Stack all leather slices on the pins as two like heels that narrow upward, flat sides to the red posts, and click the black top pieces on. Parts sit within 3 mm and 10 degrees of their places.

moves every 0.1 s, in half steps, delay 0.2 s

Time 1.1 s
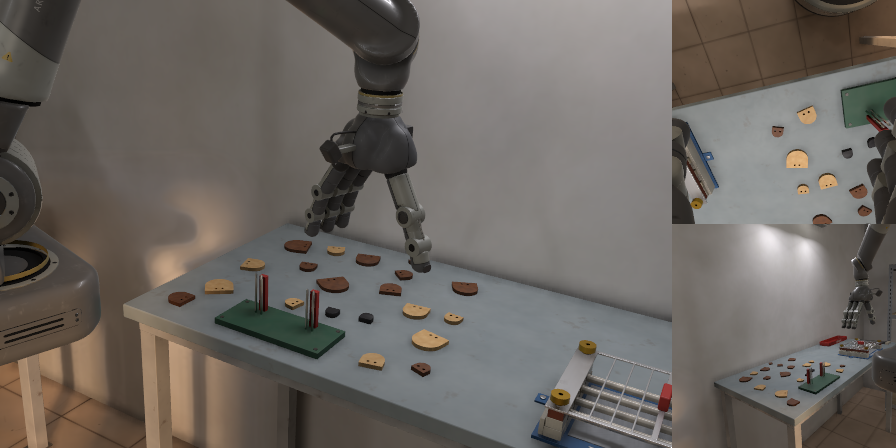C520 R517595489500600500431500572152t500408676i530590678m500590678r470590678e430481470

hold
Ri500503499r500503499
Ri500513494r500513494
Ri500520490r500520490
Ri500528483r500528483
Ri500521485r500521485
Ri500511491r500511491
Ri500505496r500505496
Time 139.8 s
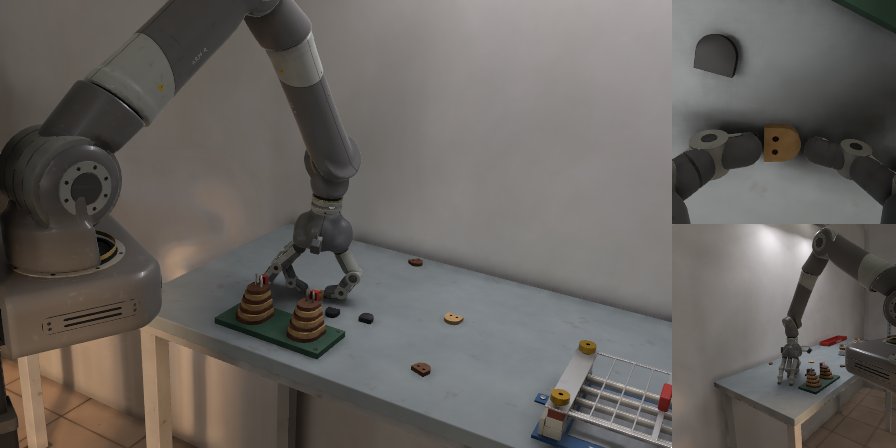C520 R496659575492600502402492519032t500471658i530609669m500526661r470610668e466511527

hold
Rr500504497
Ri500503497
Ri500503497
R500498500m500501500
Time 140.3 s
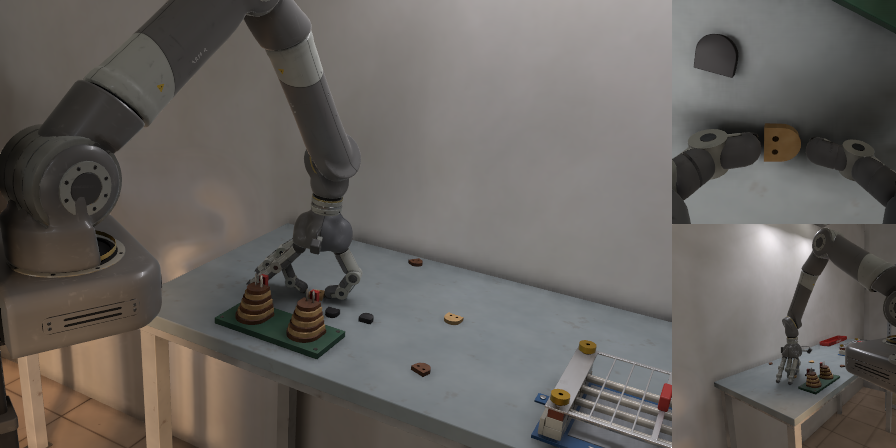C520 R497659575492600502402492519034t500470658i530620661m500527660r470624657e466511527

R498484501499502496500
R498470501497510492500i500503497
R497466499496540491500
R499472498496572491500i500503497
R500474500497588495500i500507494e444486522
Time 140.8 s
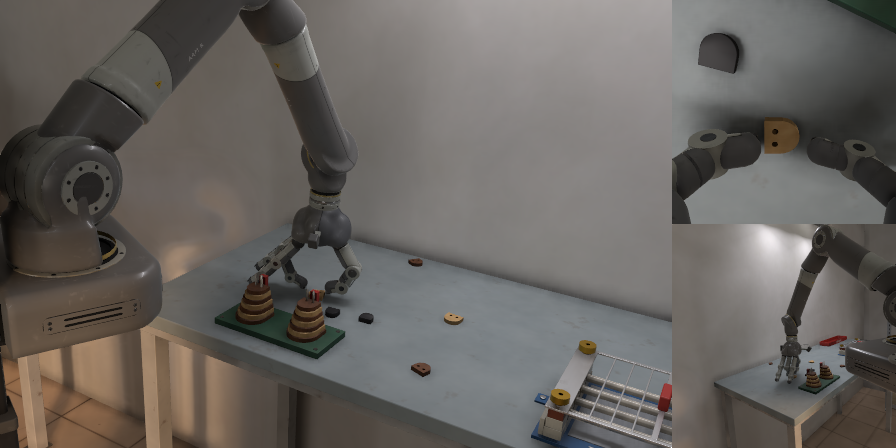C520 R496656576495600501403495522034t500470658i530619662m500528660r470625657e462509527

R503476501499592498500
R503476501499592498500i500508493
R504480499498592501500i500503497
R507492500500590500500
R510506500500586500500
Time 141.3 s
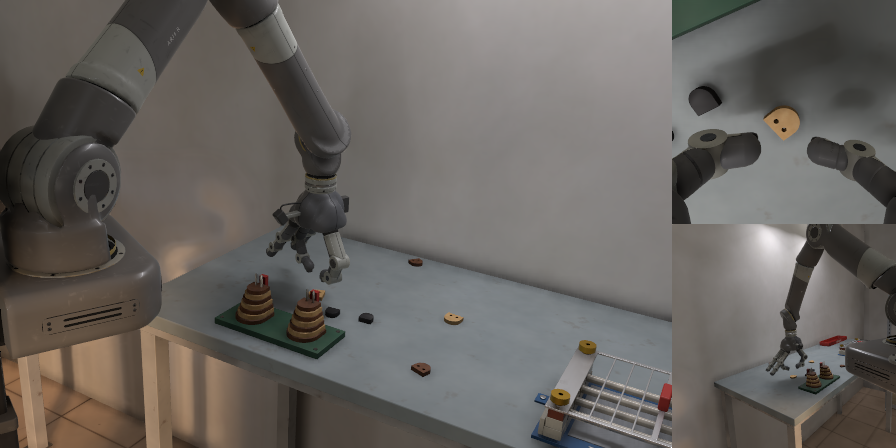C520 R497649575500600500448500586035t500470658i530624658m500528660r470625657e449505532

R506516501500568500500e481520528
R503518501500544500500
R500510500500522500500
hold
R502500499
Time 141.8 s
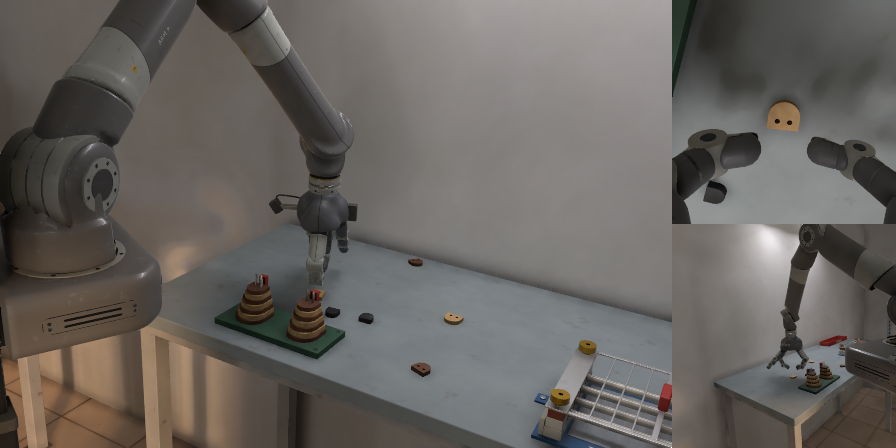C520 R498650576500600500516500599035t500470658i530625657m500528660r470625657e444508537

hold
R500504500
R500524500500502500500
R499544498
R499544498
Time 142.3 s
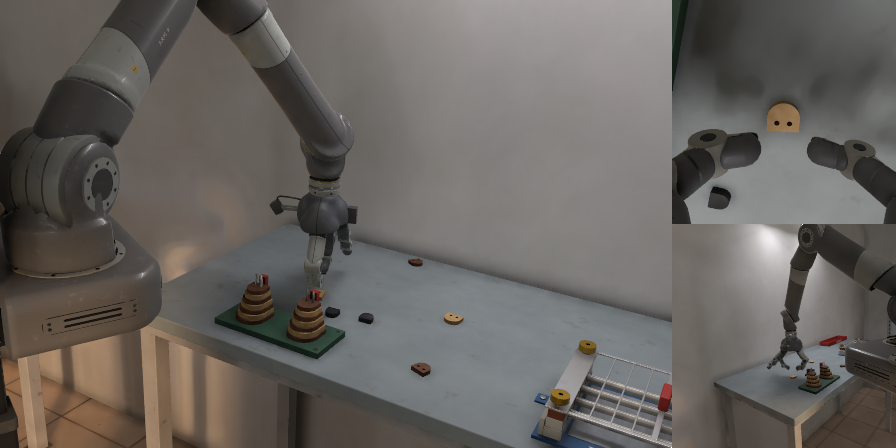C520 R498651576500600500518500598035t500470658i530625657m500528660r470625657e444509538

R500530500t500504500m500496500
R500516500t500512500m500488500
R500506500m500488500
Rt500503500m500497500
R499502498t500499497i500497502m500495496r500498501
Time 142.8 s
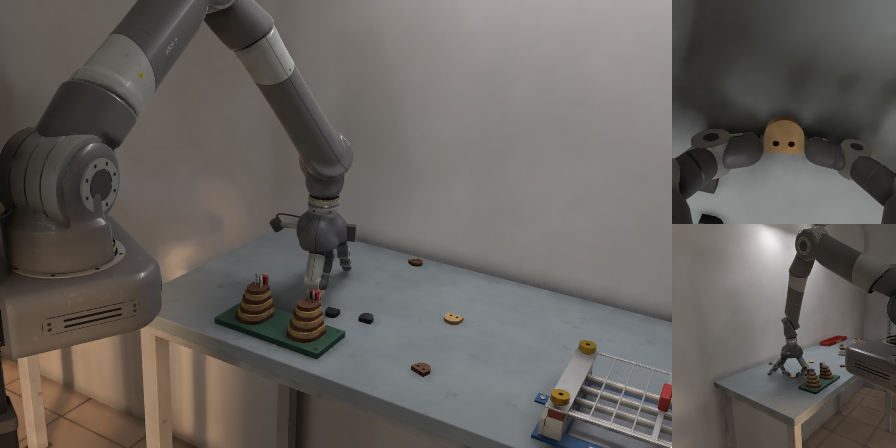C520 R498660576500600500519500598027t500474658i530625657m500524660r470625657e447514541

Rt500499497i500494505r500497503
Rt500502498i500494505m500493497r500496503
R499500498t500504499i500495504r500493506
Rt500505499i500494505
R500498500t500505498i500494505m500493498r500493505
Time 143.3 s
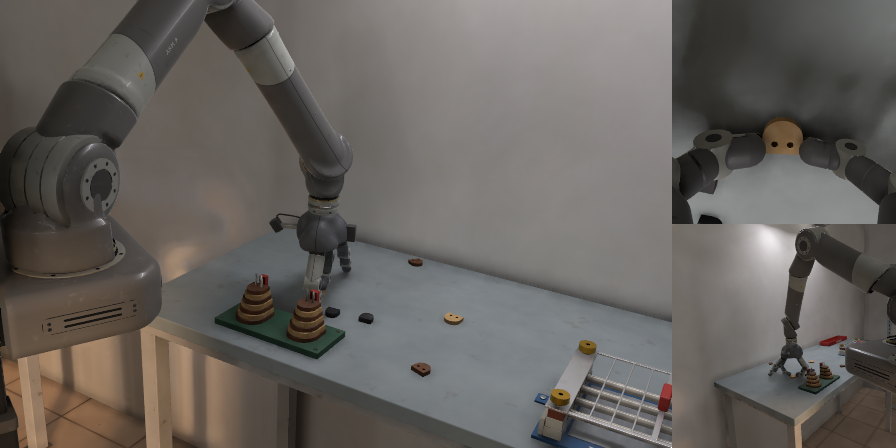C520 R498660576500600500519500598024t500474658i530620661m500522659r470622659e447514541

R500484500t500506498i500493505m500492497r500496503
R499464498500492500500t500506497m500491496r500496503
R492434491500470500500t500507497i500496503m500490496r500495503
R480412482500446500500i500495503m500489495
R466406468500428500500i500495503m500488495r500496503e471424430
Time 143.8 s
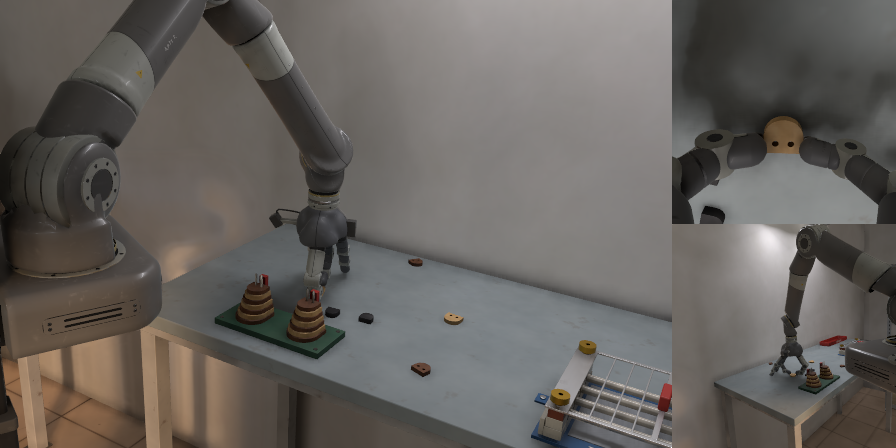C520 R498656575500600500517500599024t500475658i530611668m500522660r470613666e446511539

R451414454500420500500t500508496m500487494r500494503
R435432441498418501500t500509496i500495502
R426454432497418499500i500495503m500486493r500496502
R423480427497420499500t500510495i500495503m500485493r500495503
R425504430498426501500i500496502r500495503
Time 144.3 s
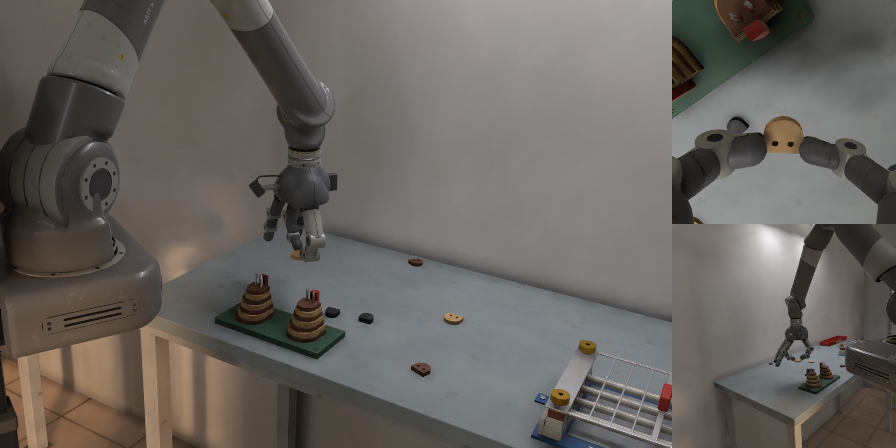C520 R487633565500600501453499588024t500475658i530605671m500522660r470604671e439491519

R446522450498452501500i500495502m500484492r500494503
R469530473498478501500
R488522489498492501500i500497501r500496502
hold
R499500498
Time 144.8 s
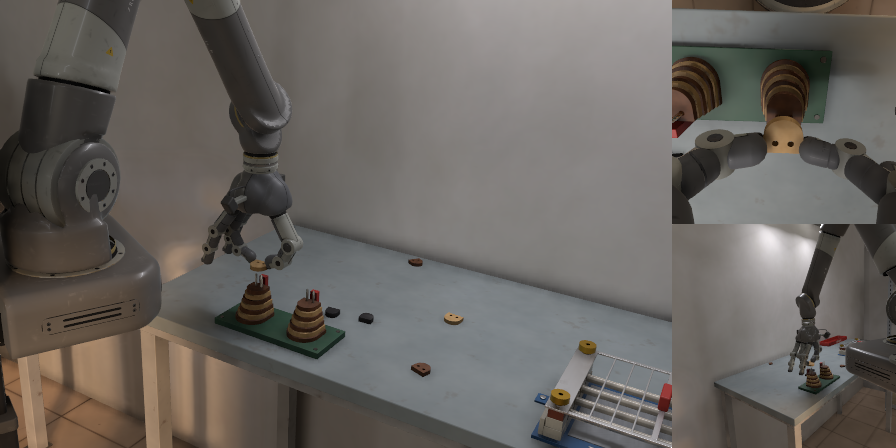C520 R471635550501600501414500551024t500475658i530597675m500522660r470598675e435484506

hold
hold
R501502502
R503504501
R503506501
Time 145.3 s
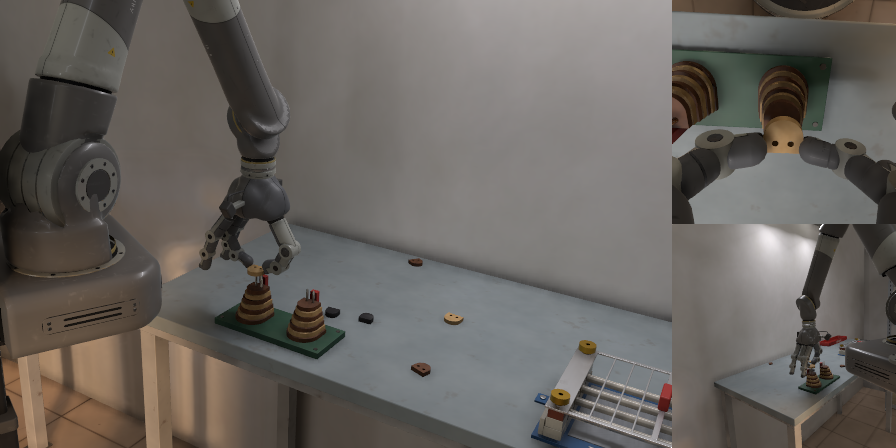C520 R470636550500600500414500550024t500475658i530595675m500522660r470595676e435484507

R501508502
R500508500
R500510500i500499501r500499500
R500512500
R500512500
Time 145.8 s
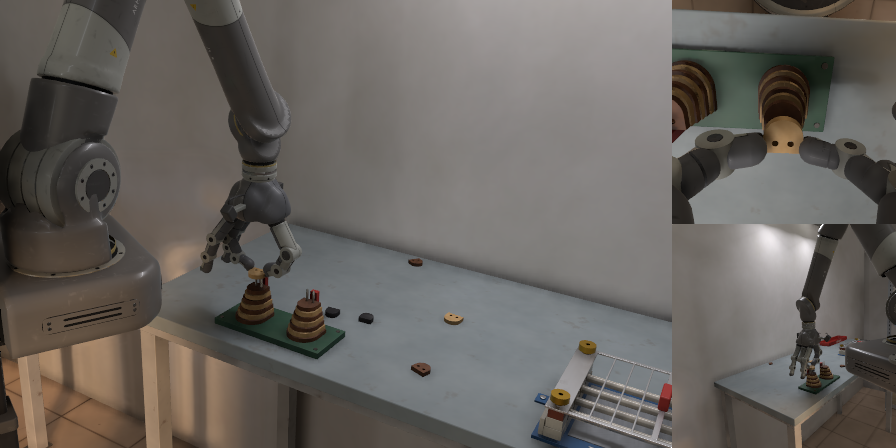C520 R471637550500600500414500550024t500475658i530595675m500522660r470595676e436485509

R500510500
R499510498
R500512500
R500512500
R500510500
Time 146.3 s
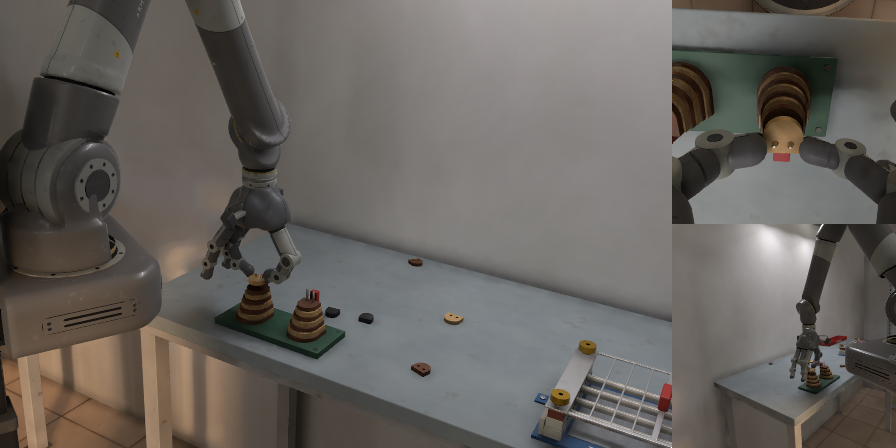C520 R471641550500600500414500550024t500475658i530595676m500522660r470594676e438487511

R500508500t500506497m500491496
R500502500t500501500m500499500
Rt500499500m500501500
Rt500497500m500503500
Rt500495500m500505500
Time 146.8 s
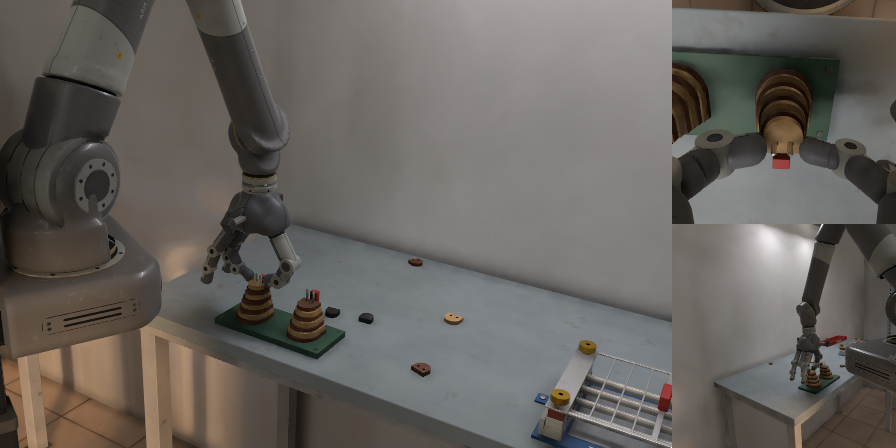C520 R471643550500600500414500550024t500474659i530595676m500522660r470594676e439488512

Rt500494500i500507497m500506500r500507497
Rt500497500i500517491m500504500r500516491
Ri500517490r500517491
R500488500i500516489r500516490
R502468499500502500500i500515489r500514490e479486480
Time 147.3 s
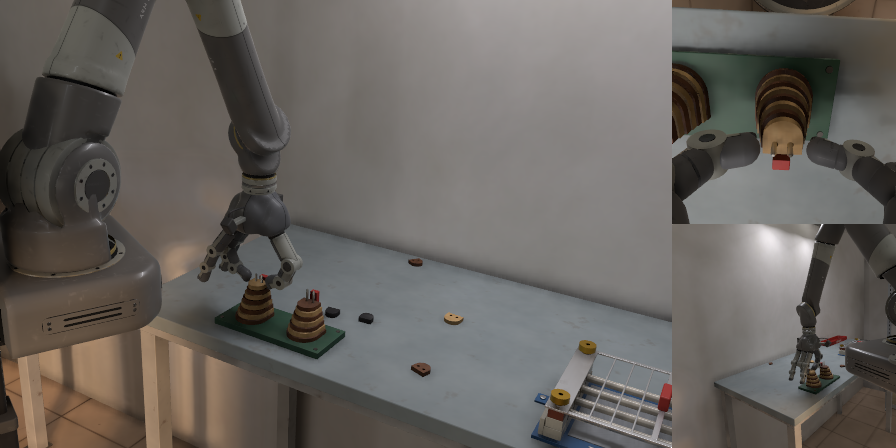C520 R471643550500600500414500550035t500469658i530606671m500528660r470604671e439488512

R517446500500516500500i500511491r500512491
R547432504500546500500i500507494r500508493
R576438508498574501500r500504496
R593462508498594501500i500503497
R601488508500604500500i500503497
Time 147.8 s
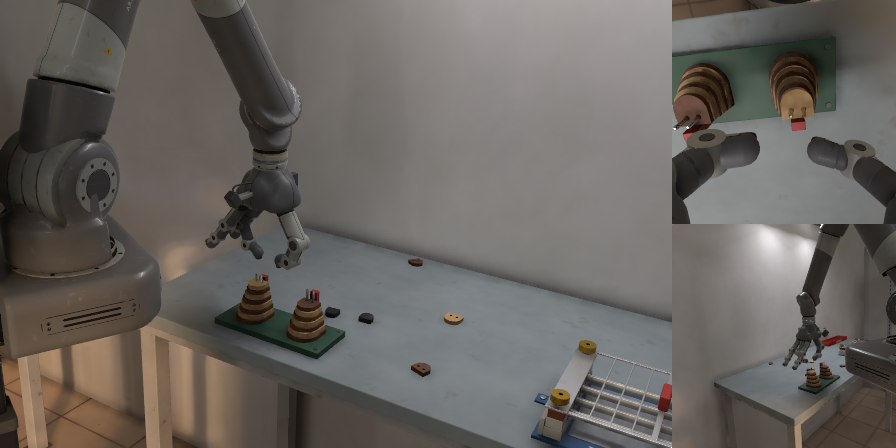C520 R478630551500600501428500570036t500469658i530620661m500528660r470623658e435484506

R603504509500608500500e528532554
R602512507500608500500i500503497r500501500e530540564
R601516508499606498500i500503497
R601522508499606498500i500503497
R599526506501608497500i500503497
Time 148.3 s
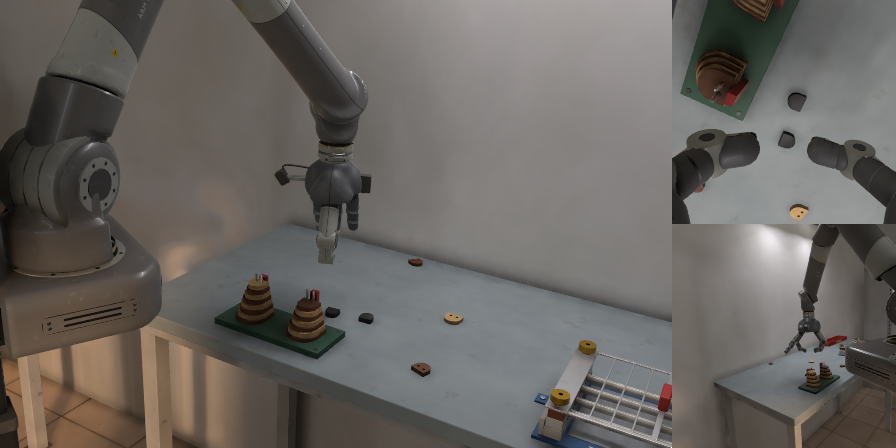C520 R505629553499600500520500598036t500469658i530618662m500528660r470625656e441491517

R599530506501608497500i500503497
R598532508502606499500e542578561
R598534508502606499500i500505496
R597536506501608497500i500506495
R597540506501606497500
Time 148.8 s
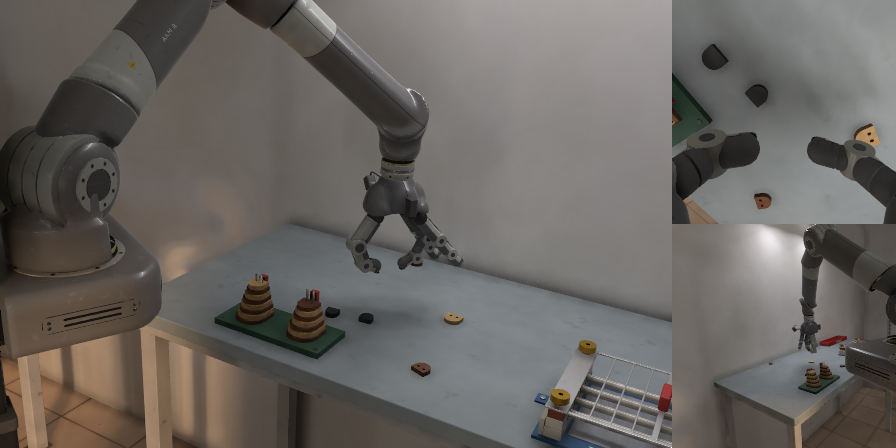C520 R533636555499600500595501532036t500469658i530615665m500528660r470625657e453509534

R601546508502602499500i500505496
R594548505502582499500i500505496
R573546503501548497500i500505496
R546534502502520496500i500503497
R518516502
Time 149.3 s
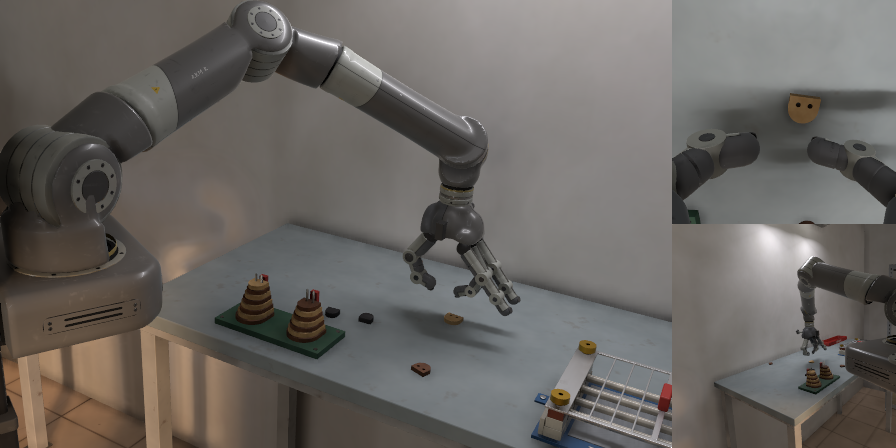C520 R559647557499600499585501447036t500469658i530622660m500528660r470625657e469536543

R504504499502500499500
Ri500501499
hold
R500510500
R497532499e500520507
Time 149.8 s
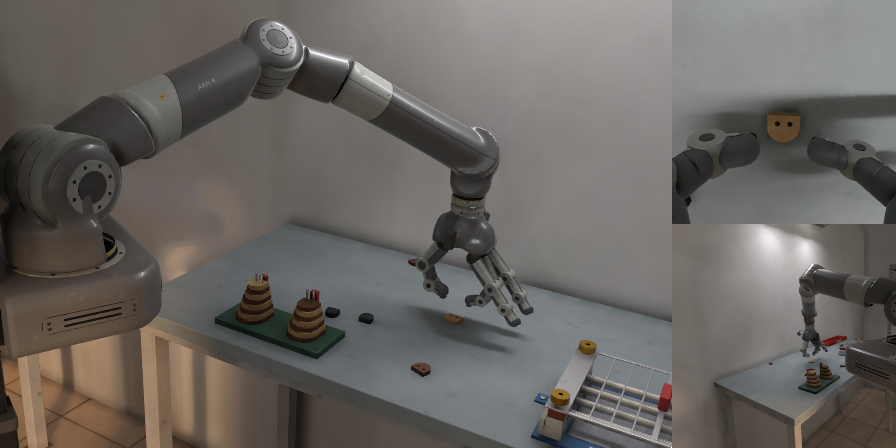C520 R563651557500600500582500442036t500469658i530624657m500528660r470625657e474542543

R497546499
R500540500
R500524500t500508500m500492500
R499510498t500512500m500488500
Rt500512500m500488500
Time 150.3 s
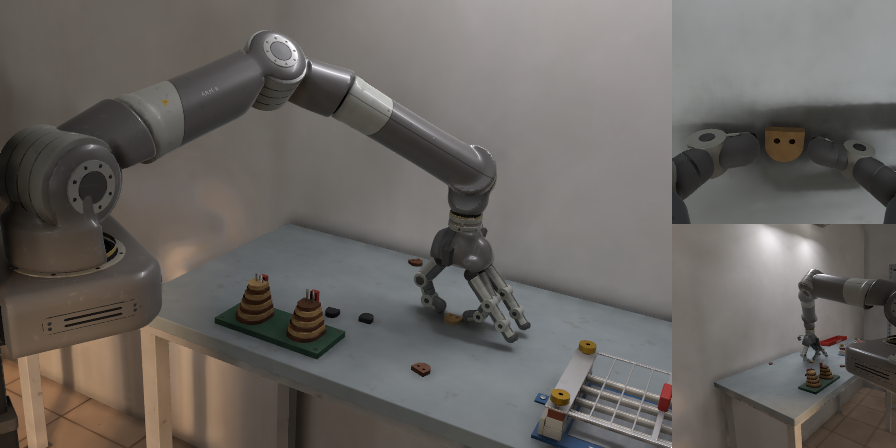C520 R562659557500600500582500443035t500469658i530624657m500528660r470625657e474547544

Rt500498499m500498499
Rt500499497i500497503m500494495r500498502
Ri500494505r500496503
R500500500t500504498i500494505m500494498r500495504
Rr500496503
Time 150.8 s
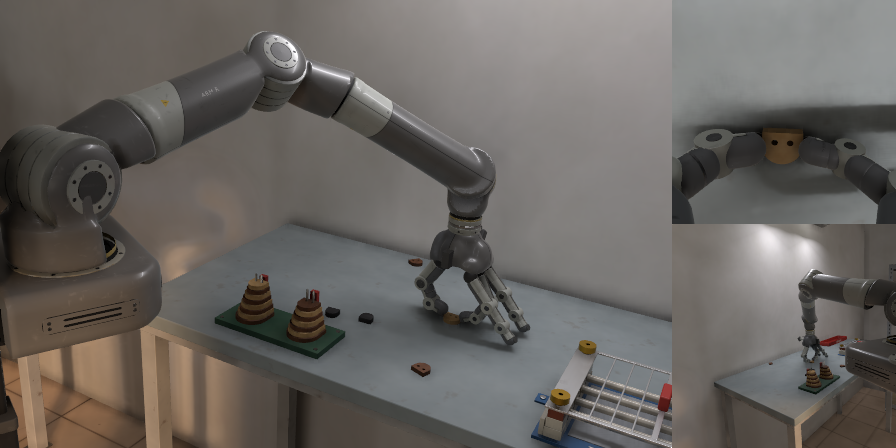C520 R562660557500600500582500443024t500473658i530623658m500521660r470624658e475548544

Rt500506498i500494504m500494498r500493506
R500492500i500493505m500492497r500492506
R499478498i500493505
R489452495t500506497i500494504m500490496r500497502
R472424491t500507497i500494504r500496503
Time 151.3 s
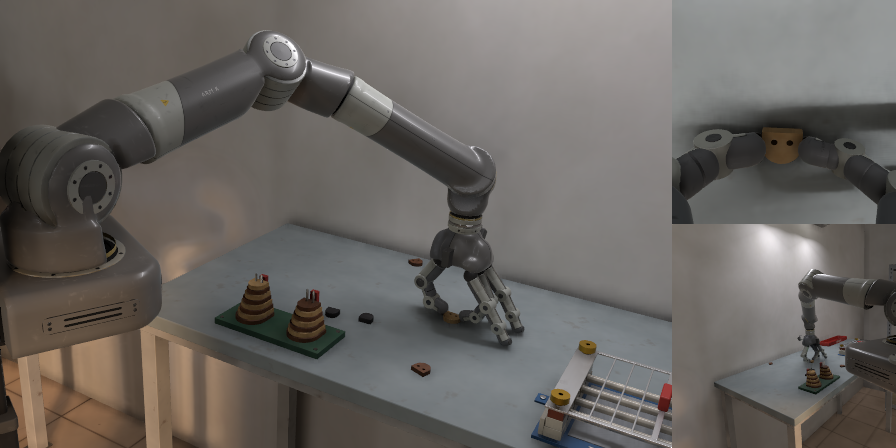C520 R562658557500600500582500443024t500474658i530613666m500521660r470614666e474547544

R448412485500498500500t500508497i500495503m500489495r500495503
R425418476500496500500t500508496i500495503m500488494e427412504
R409434471498496501500t500509496i500495503m500487494r500497502
R398450469498496501500i500495503m500486494r500495503
R394462466498496501500
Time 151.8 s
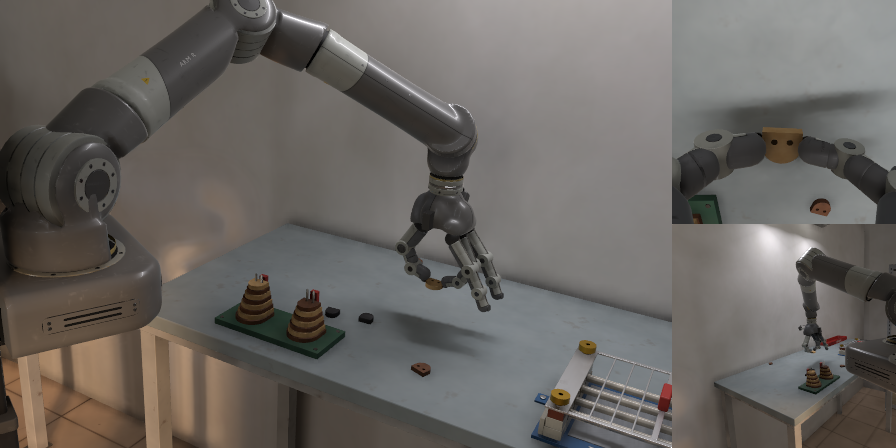C520 R549639553501600501583500444024t500474658i530606671m500521660r470607670e463529544

R390472464498496501500t500510495i500496502m500485492r500496502
R387482464498496504500i500495502m500484492r500496502
R387490464498496504500t500511495i500495502m500483491r500495502e423446473
R389500463498496501500i500496502r500495502e425454472
R390510464498496501500r500495502e433458471
